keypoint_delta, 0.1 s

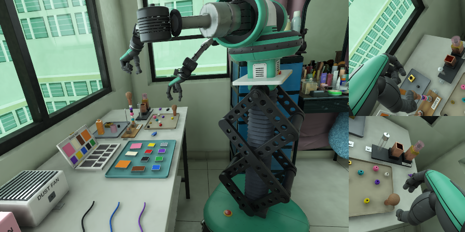R -19 305 1142, 0 100 1, -79 -1 61, 48, tips 16 17 124, 24 79 125, 6 80 125, -10 41 65, -21 40 59. L -220 137 1040, -1 100 0, 82 0 -58, 22, tips 16 -20 107, 17 -70 108, 6 -43 75, -10 -40 67, -21 -39 59. Base. Camera 414, -3 34 94, 100 8 0

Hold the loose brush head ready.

R500517498483500513516500488t500508498i500495499m500494499r500500499l500500500 L500500500495499503505499496t501495500i501503499m500500499r500500500l500500500
